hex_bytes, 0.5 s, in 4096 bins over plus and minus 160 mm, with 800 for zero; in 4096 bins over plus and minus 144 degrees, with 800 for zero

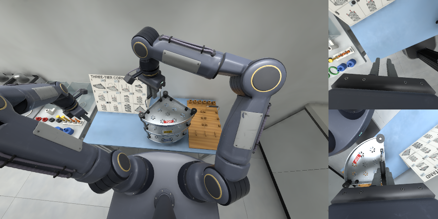R -52 385 336, 0 100 0, -77 0 64, 11. L -446 554 303, 0 100 0, 82 0 -57, 20. Base. Camera 784, 0 84 55, 100 0 0

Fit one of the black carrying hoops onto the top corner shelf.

7FD8008F1800800800FFF800800800800800800D27800800800
